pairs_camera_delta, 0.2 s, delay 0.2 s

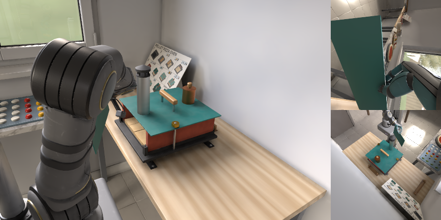R -236 -12 773, -9 29 95, -100 1 -9, 0, tips 12 32 104, 17 43 105, 4 44 104. Base. Camera 601, 4 -88 -48

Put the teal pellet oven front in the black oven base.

position x=+30 y=-15 z=+27 rotation rx=+0.2 ry=-7.3 rz=-4.6 thumb thumb_x=+2 thumb_y=+13 thumb_z=-5 index index_x=+0 index_y=-10 index_z=-4 middle middle_x=+0 middle_y=-5 middle_z=-3 | base forward=+0 left=+0 turn_left=+0.0
